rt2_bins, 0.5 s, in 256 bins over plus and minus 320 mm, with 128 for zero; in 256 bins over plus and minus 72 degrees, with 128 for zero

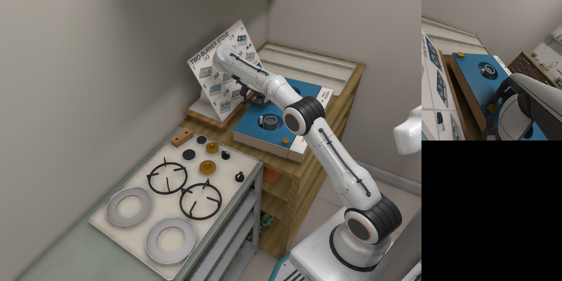R 714 -142 71, 0 0 -100, -58 -81 0, 22, tips 22 36 155, 24 98 157, 9 61 99, -14 58 86, -31 57 77. Base. Camera -77 595 942, 60 -36 -71, -58 -81 -8

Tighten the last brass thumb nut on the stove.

0 128 128 133 128 128 128 218 128 128 128 128 127 128 128 128 130 128 128 129 128 128 129 128 128 128
